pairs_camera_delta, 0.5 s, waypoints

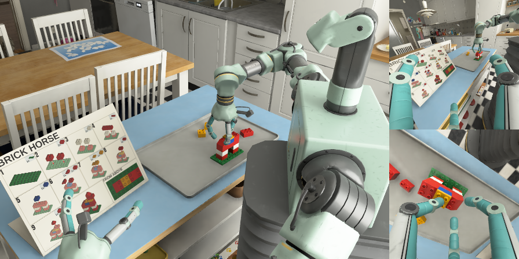R 106 27 1356, 0 83 56, -71 39 -59, 47, tips 0 -31 145, 27 16 147, -27 16 147. L -191 181 755, 7 -41 91, 93 -31 -21, 142, tips 0 82 147, 71 -41 147, -71 -41 147. Base. Camera 1676, 1 -84 -54

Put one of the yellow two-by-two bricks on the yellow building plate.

R: position x=+0 y=-11 z=-8 rotation rx=-1.1 ry=-0.5 rz=+0.6 grip=+1 thumb thumb_x=+0 thumb_y=-1 thumb_z=+1 index index_x=+0 index_y=+0 index_z=+0 middle middle_x=+0 middle_y=+0 middle_z=+0 | L: position x=+0 y=-2 z=+1 rotation rx=-0.1 ry=+0.0 rz=+0.1 | base forward=+0 left=+0 turn_left=+0.0
